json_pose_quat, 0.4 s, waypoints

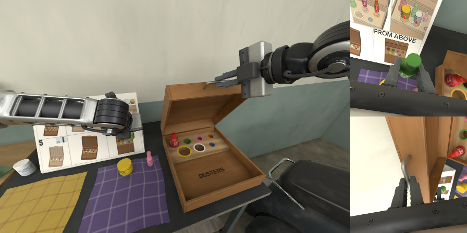R 505 -18 367, 60 70 -40, -35 -22 -91, 8. L 438 291 178, 60 37 -71, 52 -85 0, 30. Base. Head 15 30. Camera 127 23 452, 84 22 -50, 25 -97 0
{"right": {"position": [0.505, -0.018, 0.367], "rotation": [0.526, -0.763, 0.340, -0.158], "gripper": 0.008}, "left": {"position": [0.438, 0.291, 0.178], "rotation": [0.104, -0.889, -0.252, -0.368], "gripper": 0.030}, "base": [0.000, 0.000, 0.000], "head": [0.254, 0.528]}

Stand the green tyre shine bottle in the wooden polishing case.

{"right": {"position": [0.638, 0.064, 0.412], "rotation": [0.536, -0.720, 0.366, -0.248], "gripper": 0.000}, "left": {"gripper": 0.000}}
